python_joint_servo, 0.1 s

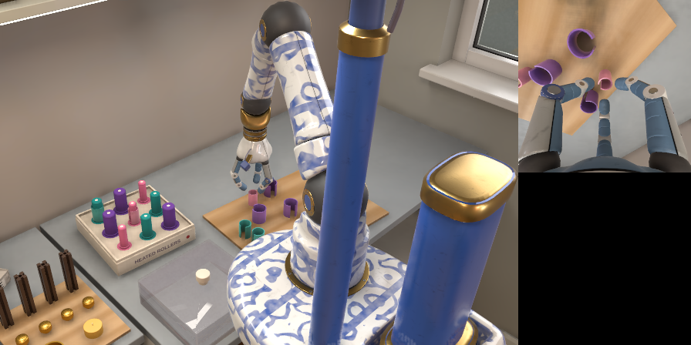R joints 24 45 -4 103 5 32 -32, 475 -211 854, 0 0 -100, 100 2 0, 36, tips 0 -26 147, 22 13 146, -23 13 147. Torso joints 587. Base. Camera -419 674 1750, 58 -59 -56, -70 -71 2
arm.servo_j([0.423, 0.784, -0.061, 1.799, 0.084, 0.561, -0.557])
arm.gripper.move(0.036)
arm.move_thumb(0.000, -0.026, 0.147)
arm.move_index(0.022, 0.013, 0.146)
arm.move_middle(-0.023, 0.013, 0.147)
torso.move(0.587)
base.move(0.000, 0.000, 0.000)

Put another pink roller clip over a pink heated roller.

arm.servo_j([0.413, 0.803, -0.064, 1.797, 0.079, 0.539, -0.553])
arm.move_middle(-0.022, 0.013, 0.146)
